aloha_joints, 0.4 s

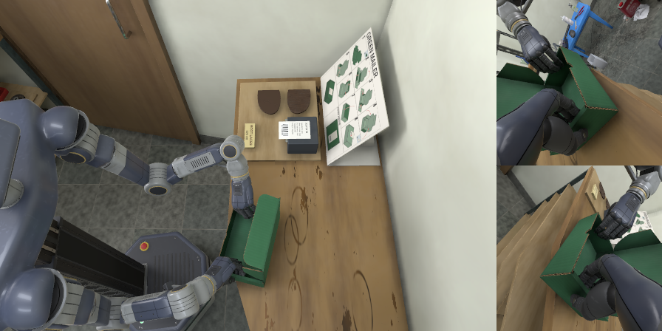R joints 11 6 -9 115 28 -86 -73, 449 -144 917, 40 -15 -91, 35 94 0, 5, tips 15 39 123, 20 57 124, 4 59 124, -13 58 122, -28 58 109. L joints -6 33 7 79 40 -101 -108, 531 72 916, 40 -14 -91, 35 94 1, 5, tips 16 -39 122, 20 -58 124, 4 -59 124, -12 -59 122, -28 -58 109. Torso joints 624. Base. Camera 564 -340 2022, -2 46 -89, 99 -11 -8
[-0.099, 0.584, 0.123, 1.371, 0.690, -1.760, -1.882, 0.05, 0.016, -0.039, 0.122, 0.020, -0.058, 0.124, 0.004, -0.059, 0.124, -0.012, -0.059, 0.122, -0.028, -0.058, 0.109, 0.193, 0.098, -0.149, 2.004, 0.496, -1.495, -1.283, 0.05, 0.015, 0.039, 0.123, 0.020, 0.057, 0.124, 0.004, 0.059, 0.124, -0.013, 0.058, 0.122, -0.028, 0.058, 0.109, 0.624, 0.000, 0.000, 0.000]

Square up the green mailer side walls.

[-0.114, 0.637, 0.100, 1.287, 0.703, -1.762, -1.924, 0.00, 0.018, -0.060, 0.113, 0.020, -0.048, 0.120, 0.004, -0.055, 0.123, -0.012, -0.056, 0.120, -0.028, -0.058, 0.109, 0.197, 0.054, -0.142, 2.048, 0.454, -1.473, -1.235, 0.00, 0.018, 0.060, 0.113, 0.020, 0.046, 0.119, 0.004, 0.056, 0.123, -0.012, 0.055, 0.120, -0.028, 0.058, 0.109, 0.624, 0.000, 0.000, 0.000]
